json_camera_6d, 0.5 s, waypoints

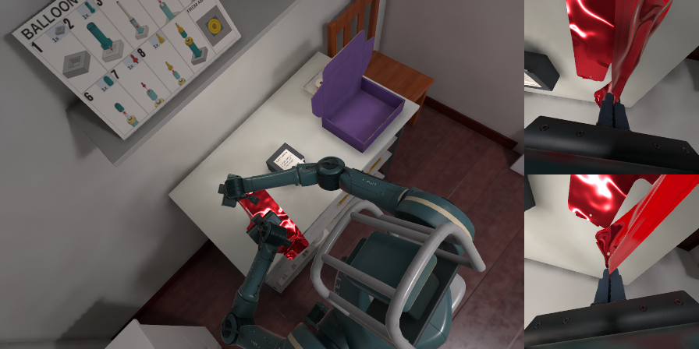R -127 71 1240, -20 14 97, -18 97 -18, 2. L -19 169 1169, -27 -4 96, -73 66 -17, 2. Base. Camera 1247, -20 -42 -88
{"right": {"position": [-0.127, 0.071, 1.240], "rotation": [0.962, 0.212, 0.170, -0.181, 0.967, -0.176], "gripper": 0.002}, "left": {"position": [-0.019, 0.169, 1.169], "rotation": [0.624, 0.754, 0.206, -0.735, 0.656, -0.174], "gripper": 0.002}, "base": [0.000, 0.000, 0.000]}

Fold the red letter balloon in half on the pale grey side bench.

{"right": {"position": [-0.081, 0.048, 1.277], "rotation": [0.798, 0.594, 0.102, -0.556, 0.790, -0.259], "gripper": 0.000}, "left": {"position": [0.030, 0.150, 1.206], "rotation": [0.407, 0.907, 0.108, -0.765, 0.403, -0.503], "gripper": 0.000}, "base": [0.000, 0.000, 0.000]}
